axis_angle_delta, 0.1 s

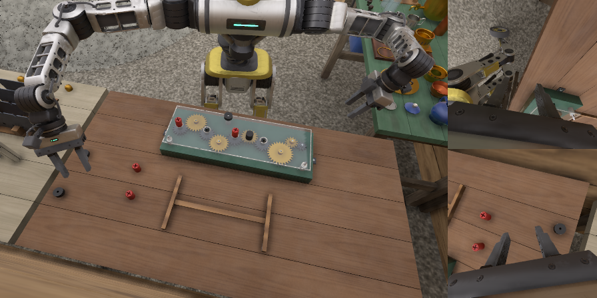R 530 -461 941, 47 20 -86, 38 -93 -1, 48. L 260 373 948, -3 -37 -93, 100 -9 0, 48. Base. Camera 809 -50 1559, -51 0 -86, -4 100 2

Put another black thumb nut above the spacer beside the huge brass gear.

right position: 2.0 -5.5 -1.6; rotation: -0.04 -0.10 -0.99 9.6
base: 0.0 0.0 0.0
